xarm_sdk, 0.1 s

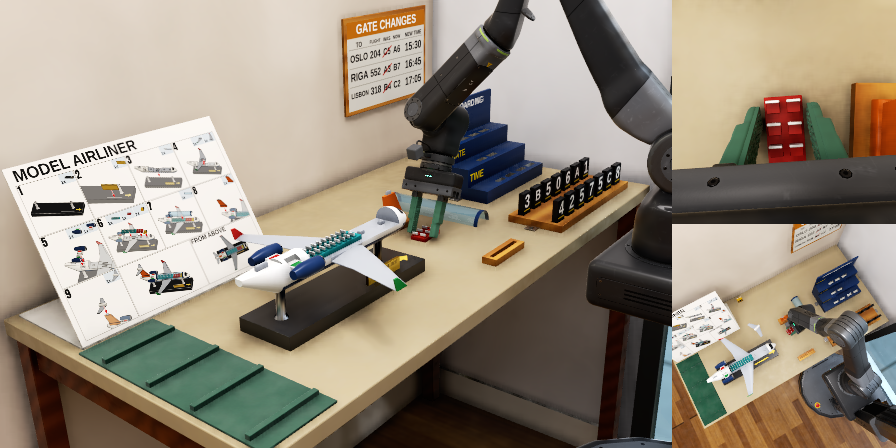R 497 164 18, -4 40 -91, 99 10 0, 39. Base. Camera -342 1382 596, 62 -70 -36, -76 -65 -4
arm.set_servo_cartesian([496.9, 164.2, 18.0, -180.0, -23.9, 95.8])
arm.set_gripper_position(304)
base.move(0.0, 0.0, 0.0)

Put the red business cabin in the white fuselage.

arm.set_servo_cartesian([496.4, 164.3, 17.3, -179.9, -23.9, 95.8])
arm.set_gripper_position(0)
base.move(0.0, 0.1, 0.0)
